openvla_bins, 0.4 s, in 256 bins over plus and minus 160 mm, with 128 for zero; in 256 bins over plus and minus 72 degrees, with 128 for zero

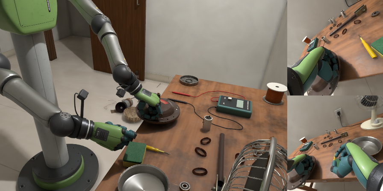R -49 121 784, 52 11 84, 80 28 -53, 5, tips 18 33 107, 18 61 108, 6 44 74, -10 40 66, -22 39 59. L 32 98 944, 8 87 48, -98 -2 19, 0, tips 18 -35 106, 20 -54 108, 7 -43 69, -10 -40 61, -21 -40 55. Camera 1318, 1 -87 -50

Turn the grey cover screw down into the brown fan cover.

128 128 128 128 128 128 13 128 128 128 128 128 128 128 128 128 128 128 128 128 128 128 128 129 126 128 171 153 0 128 128 128 128 128 128 128 128 125 128 128 126 128 128 126
